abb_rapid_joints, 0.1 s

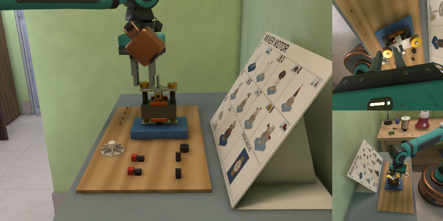R joints -27 9 83 0 87 133, 678 316 155, 0 0 -100, 96 -27 0, 31. Camera 691 -532 379, 5 94 -34, 100 -6 -3
MoveAbsJ [-27.1,9.2,83.2,0.0,87.2,132.9], vmax, fine, tool0;
g_MoveTo 31.3;

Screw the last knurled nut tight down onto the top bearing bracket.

MoveAbsJ [-27.0,9.1,83.4,0.1,87.3,104.8], vmax, fine, tool0;
